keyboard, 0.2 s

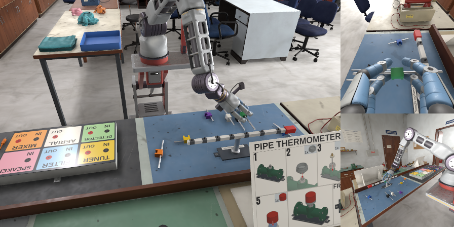R 312 589 817, 74 66 15, 20 1 -98, 19, tips 18 -18 147, 18 18 146, -18 20 148, -18 -20 148. Base. Camera 681, 0 59 81, 100 0 0

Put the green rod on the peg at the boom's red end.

> d47 r7 s18 middle 0 -1 -1
